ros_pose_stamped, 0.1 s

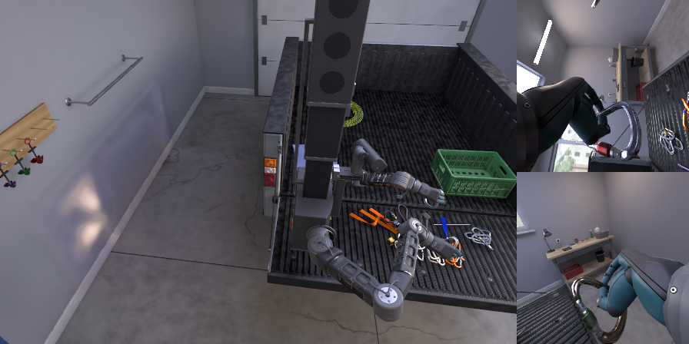R 595 -171 374, 68 31 -66, 56 -80 20, 0, tips 17 34 106, 19 53 108, 7 45 63, -10 43 56. L 633 151 368, 81 29 -51, -50 80 -33, 0, tips 18 -36 105, 19 -55 107, 6 -44 63, -10 -42 56. Base. Camera -95 -1114 1517, -11 76 -64, 99 14 -1
right_pose: {position: {x: 0.5946, y: -0.1714, z: 0.3739}, orientation: {x: -0.856, y: -0.314, z: -0.411, w: 0.033}}
right_gripper: {position: 0.0000}
right_thumb: {thumb_x: 0.0170, thumb_y: 0.0343, thumb_z: 0.1062}
right_index: {index_x: 0.0189, index_y: 0.0531, index_z: 0.1079}
right_middle: {middle_x: 0.0066, middle_y: 0.0453, middle_z: 0.0626}
right_ring: {ring_x: -0.0103, ring_y: 0.0429, ring_z: 0.0555}
left_pose: {position: {x: 0.6335, y: 0.1506, z: 0.3675}, orientation: {x: -0.316, y: 0.810, z: -0.013, w: 0.494}}
left_gripper: {position: 0.0000}
left_thumb: {thumb_x: 0.0178, thumb_y: -0.0357, thumb_z: 0.1053}
left_index: {index_x: 0.0192, index_y: -0.0547, index_z: 0.1073}
left_middle: {middle_x: 0.0064, middle_y: -0.0445, middle_z: 0.0631}
left_ring: {ring_x: -0.0100, ring_y: -0.0421, ring_z: 0.0562}
base: {forward: 0.0000, left: 0.0000, turn_left: 0.000}

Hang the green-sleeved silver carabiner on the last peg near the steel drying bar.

right_pose: {position: {x: 0.6129, y: -0.2008, z: 0.4218}, orientation: {x: -0.823, y: -0.310, z: -0.475, w: 0.038}}
right_thumb: {thumb_x: 0.0187, thumb_y: 0.0476, thumb_z: 0.0981}
right_index: {index_x: 0.0232, index_y: 0.0372, index_z: 0.0959}
right_middle: {middle_x: 0.0066, middle_y: 0.0454, middle_z: 0.0627}
right_ring: {ring_x: -0.0102, ring_y: 0.0421, ring_z: 0.0560}
left_pose: {position: {x: 0.6207, y: 0.1201, z: 0.4131}, orientation: {x: -0.278, y: 0.779, z: -0.015, w: 0.562}}
left_gripper: {position: 0.0004}
left_thumb: {thumb_x: 0.0196, thumb_y: -0.0505, thumb_z: 0.0971}
left_index: {index_x: 0.0218, index_y: -0.0404, index_z: 0.0978}
left_middle: {middle_x: 0.0064, middle_y: -0.0441, middle_z: 0.0632}
left_ring: {ring_x: -0.0099, ring_y: -0.0413, ring_z: 0.0566}
base: {forward: -0.0002, left: 0.0000, turn_left: 0.000}
